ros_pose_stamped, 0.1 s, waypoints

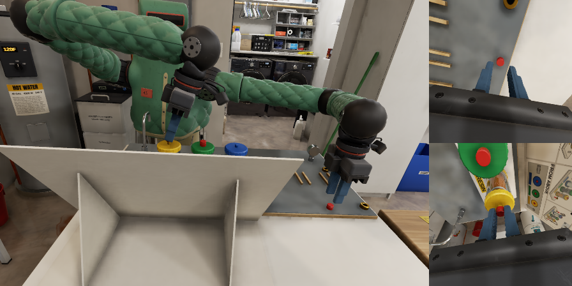R 662 309 1089, 8 -30 -95, 97 26 0, 15. L 593 734 961, 0 0 -100, 96 26 0, 28. Base. Camera 1135 521 1314, -88 -19 -43, -24 97 6
right_pose: {position: {x: 0.6617, y: 0.3086, z: 1.0893}, orientation: {x: 0.600, y: 0.784, z: -0.097, w: 0.124}}
right_gripper: {position: 0.0149}
left_pose: {position: {x: 0.5930, y: 0.7344, z: 0.9607}, orientation: {x: -0.607, y: -0.795, z: 0.001, w: 0.002}}
left_gripper: {position: 0.0277}
base: {forward: 0.0000, left: 0.0000, turn_left: 0.000}

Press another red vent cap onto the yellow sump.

right_pose: {position: {x: 0.6615, y: 0.3078, z: 1.0828}, orientation: {x: 0.604, y: 0.782, z: -0.094, w: 0.124}}
right_gripper: {position: 0.0000}
left_pose: {position: {x: 0.5926, y: 0.7344, z: 0.9610}, orientation: {x: -0.609, y: -0.793, z: 0.002, w: 0.002}}
base: {forward: -0.0001, left: 0.0000, turn_left: -0.001}
